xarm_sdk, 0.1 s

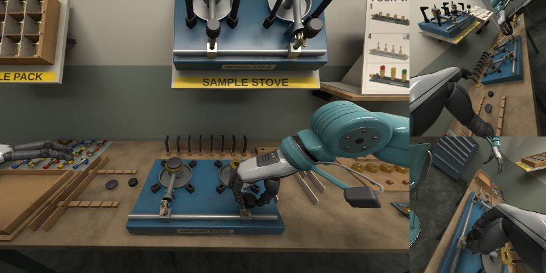R 401 -104 143, -2 0 -100, 26 97 0, 25, tips 16 24 125, 22 63 126, 4 64 125. L 410 385 186, 18 -19 -96, -65 72 -26, 96, tips 16 36 106, 21 -130 107, 4 -130 108. Base. Head 0 33. Camera 212 0 438, 84 0 -54, 0 -100 0
right.set_servo_cartesian([401.0, -103.6, 143.4, -179.9, -1.0, 164.8])
right.set_gripper_position(218)
right.move_thumb(15.5, 24.1, 124.6)
right.move_index(21.9, 63.5, 125.7)
right.move_middle(4.0, 63.9, 125.4)
left.set_servo_cartesian([410.3, 384.5, 186.0, -164.7, 0.3, -137.8])
left.set_gripper_position(850)
left.move_thumb(15.5, 36.3, 106.0)
left.move_index(21.2, -129.7, 107.0)
left.move_middle(3.9, -130.2, 108.0)
base.move(0.0, 0.0, 0.0)
head.move(0.0, 32.7)

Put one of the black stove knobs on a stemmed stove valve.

right.set_servo_cartesian([401.0, -104.1, 138.9, -180.0, -1.0, 164.8])
right.set_gripper_position(87)
right.move_thumb(16.4, 36.4, 122.2)
right.move_index(21.2, 55.9, 123.6)
right.move_middle(4.7, 58.7, 123.5)
left.set_servo_cartesian([410.2, 384.3, 186.3, -164.7, 0.3, -137.8])
left.move_thumb(15.0, 36.4, 106.6)
left.move_index(21.1, -129.4, 107.1)
left.move_middle(4.0, -130.4, 107.7)
base.move(0.0, -0.1, 0.0)
head.move(-0.1, 32.8)
